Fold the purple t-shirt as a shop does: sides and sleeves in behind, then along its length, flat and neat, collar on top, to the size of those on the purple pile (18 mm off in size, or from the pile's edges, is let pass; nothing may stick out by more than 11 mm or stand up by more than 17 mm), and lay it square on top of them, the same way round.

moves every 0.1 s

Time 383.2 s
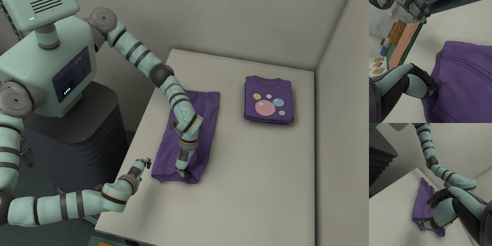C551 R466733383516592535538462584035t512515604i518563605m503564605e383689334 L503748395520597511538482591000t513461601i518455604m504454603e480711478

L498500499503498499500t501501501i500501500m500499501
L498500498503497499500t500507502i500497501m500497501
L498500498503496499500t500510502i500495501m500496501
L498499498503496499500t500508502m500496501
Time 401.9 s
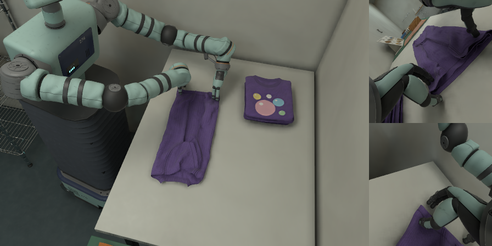C551 R498750498500600500518500598036t512515604i518563605m503564605e443690428 L536751490500600500518500598034t512485604i518438605m503437605e483719552

R499500500 L499502501i500498501m500498501
R499501500
Li500498501
R499500499t502500501 Li500498501
hold
R499501499t501501500i500499500m500499500 L499502499t500498500i500501500m500501500
R499501498t501507499i499495499m500497499 Lt501493499i500505499m500502499
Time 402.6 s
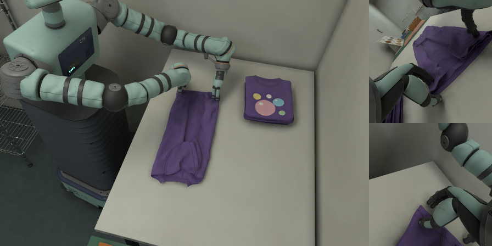C551 R498750498500600500518501598035t512515604i518563605m503563605e443690429 L536750490500600500518500598033t512484604i518438605m503437605e483719552

Rt501501500i500499500m500499500 L499502499t501500500i500501500m500501500
R499501498t501505500i500498500m500498500 L499502499t500496500i500504500m500501500
Rt500501500 Lt500500501i500501501m500501501
R498500499t500501500 L499502499i500501500m500500501
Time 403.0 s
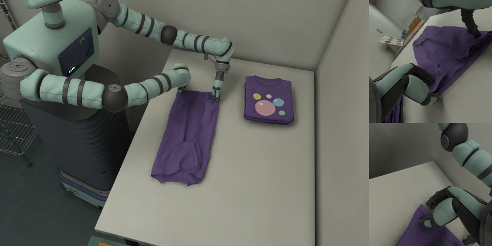C551 R498750498500600499518501598030t512518604i518560605m503561605e443690428 L536750489500600500518500598028t513481604i518441605m503439605e483719552

R498500498t501506499i500496499m500498499 Lt500495499i500504499m500502500
Rt501504500i500496500m500496500 L499502499t500497500i500503500m500504500
R499500498m500495500 Lt500496500i500504500m500504500
R499500498t500502501i500497501 L498502499t500501500i500499500m500499500
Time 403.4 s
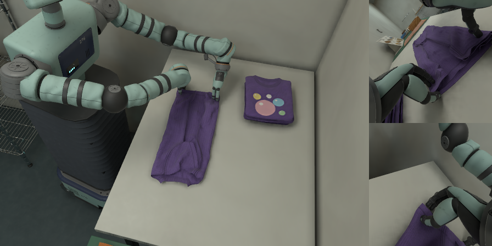C551 R498750497500600500518500598022t512522604i518557605m503557605e443690427 L536751489500600500518500598021t513477604i518444605m503443605e483719551

Rt500503500i500496500m500496500 Lt500494499i500503500m500501500
R499501498t500503500 L499502500t501488497i500507499m500503499
Rt500504500i500496500m500496500 L499501499t501485496i500509498m500505499
R499501498 L499502499t501488496i500508498
